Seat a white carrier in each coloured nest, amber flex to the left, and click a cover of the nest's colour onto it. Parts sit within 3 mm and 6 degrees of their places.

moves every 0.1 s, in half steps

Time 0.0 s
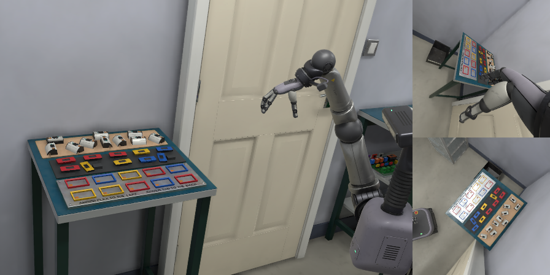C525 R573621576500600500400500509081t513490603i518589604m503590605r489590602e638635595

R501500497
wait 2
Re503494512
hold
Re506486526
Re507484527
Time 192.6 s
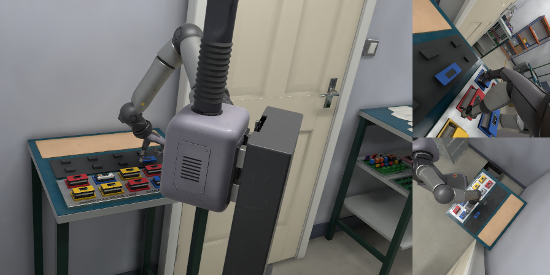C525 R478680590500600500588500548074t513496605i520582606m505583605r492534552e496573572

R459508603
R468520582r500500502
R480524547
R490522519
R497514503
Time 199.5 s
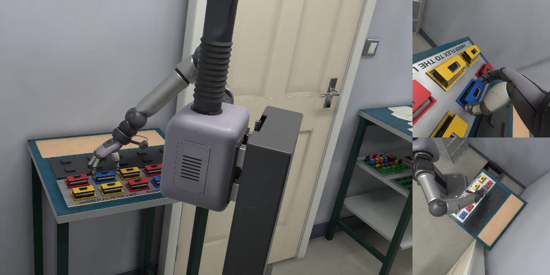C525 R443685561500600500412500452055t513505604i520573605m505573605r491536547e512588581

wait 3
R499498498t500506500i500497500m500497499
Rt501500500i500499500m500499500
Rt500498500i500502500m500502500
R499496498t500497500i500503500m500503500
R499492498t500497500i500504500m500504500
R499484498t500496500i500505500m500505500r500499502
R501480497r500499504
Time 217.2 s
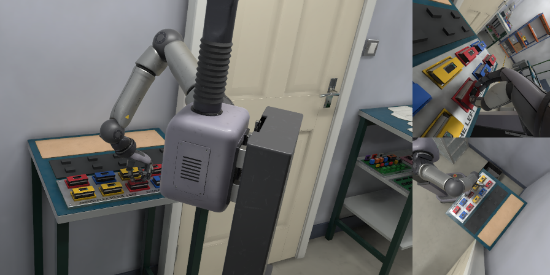C525 R470683556500600500588500548021t513523604i520556605m505557605r491534554e482578567

R500498500
R497490503
R489484520
R477480539t500499500r500500501
R464486562
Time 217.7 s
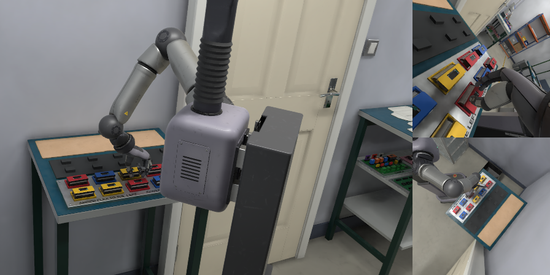C525 R468681560500600500588500548021t513523604i520557605m505557605r491534555e484577568

R457492575
R462498567
R472502548
R486510523
R495516509
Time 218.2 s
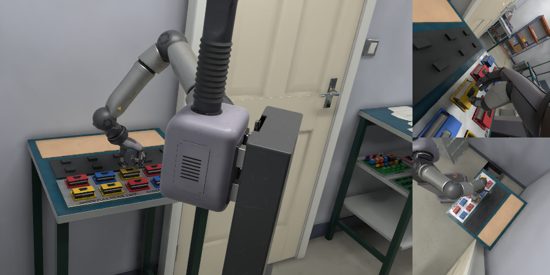C525 R461681571500600499588500548022t513522604i520557605m505557605r491534555e485579569

R498524501
R499528498
R499528498
R501532497
Rr500500499
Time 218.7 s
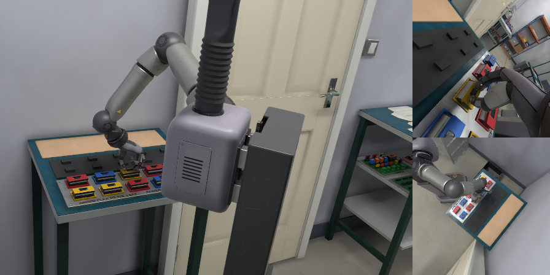C525 R461683571500600501588500548022t513522603i520558605m505556604r491534555e484581569

R500528500i500500501
R500516500
R500506500
R500504500
R499504498
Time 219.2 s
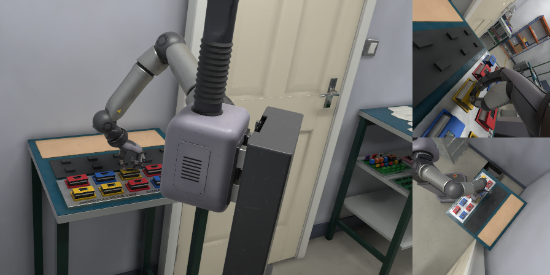C525 R462683572500600500588500548022t513522604i520557605m505557605r491534554e484581569

R499504498
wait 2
R501498497
R507490501
R524484512
R548480524
